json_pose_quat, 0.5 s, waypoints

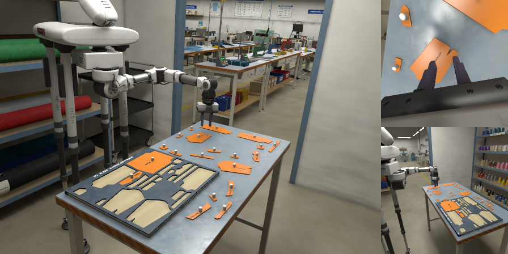R 558 432 72, 0 -1 -100, 52 86 -1, 34. Base. Camera 1651 -632 622, -71 61 -35, 64 77 6
{"arm": {"position": [0.558, 0.432, 0.072], "rotation": [0.001, 0.268, 0.963, -0.007], "gripper": 0.034}, "base": [0.000, 0.000, 0.000]}

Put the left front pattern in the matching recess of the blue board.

{"arm": {"position": [0.522, 0.560, 0.058], "rotation": [-0.001, 0.283, 0.959, -0.006]}}
